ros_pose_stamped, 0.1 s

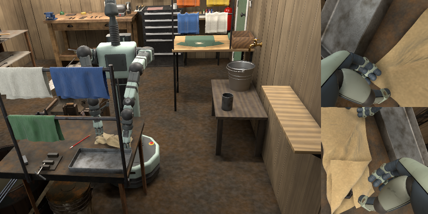R 530 -70 795, -34 -11 -93, 89 29 -36, 28, tips 13 19 104, 18 60 105, 3 61 105, -11 61 102. L 608 104 740, -39 12 -92, -88 25 40, 26, tips 12 -20 104, 17 -58 106, 3 -59 105, -11 -59 103. Base. Camera 1969 364 1724, -88 -3 -47, -1 100 -4
right_pose: {position: {x: 0.5303, y: -0.0697, z: 0.7954}, orientation: {x: -0.579, y: -0.795, z: 0.149, w: 0.106}}
right_gripper: {position: 0.0280}
right_thumb: {thumb_x: 0.0130, thumb_y: 0.0195, thumb_z: 0.1040}
right_index: {index_x: 0.0179, index_y: 0.0596, index_z: 0.1050}
right_middle: {middle_x: 0.0034, middle_y: 0.0606, middle_z: 0.1048}
right_ring: {ring_x: -0.0107, ring_y: 0.0612, ring_z: 0.1023}
left_pose: {position: {x: 0.6077, y: 0.1039, z: 0.7397}, orientation: {x: 0.589, y: -0.781, z: -0.167, w: 0.121}}
left_gripper: {position: 0.0263}
left_thumb: {thumb_x: 0.0122, thumb_y: -0.0196, thumb_z: 0.1045}
left_index: {index_x: 0.0174, index_y: -0.0582, index_z: 0.1056}
left_middle: {middle_x: 0.0032, middle_y: -0.0588, middle_z: 0.1054}
left_ring: {ring_x: -0.0107, ring_y: -0.0591, ring_z: 0.1025}
base: {forward: 0.0000, left: 0.0000, turn_left: 0.000}

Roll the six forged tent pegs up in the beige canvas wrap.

right_pose: {position: {x: 0.5228, y: -0.0560, z: 0.7947}, orientation: {x: -0.573, y: -0.797, z: 0.156, w: 0.110}}
right_gripper: {position: 0.0303}
right_thumb: {thumb_x: 0.0129, thumb_y: 0.0175, thumb_z: 0.1044}
right_index: {index_x: 0.0180, index_y: 0.0605, index_z: 0.1054}
right_middle: {middle_x: 0.0034, middle_y: 0.0605, middle_z: 0.1053}
right_ring: {ring_x: -0.0108, ring_y: 0.0607, ring_z: 0.1023}
left_pose: {position: {x: 0.6062, y: 0.1047, z: 0.7355}, orientation: {x: 0.589, y: -0.780, z: -0.170, w: 0.122}}
left_gripper: {position: 0.0303}
left_thumb: {thumb_x: 0.0123, thumb_y: -0.0196, thumb_z: 0.1045}
left_index: {index_x: 0.0171, index_y: -0.0654, index_z: 0.1068}
left_middle: {middle_x: 0.0029, middle_y: -0.0588, middle_z: 0.1054}
left_ring: {ring_x: -0.0107, ring_y: -0.0592, ring_z: 0.1025}
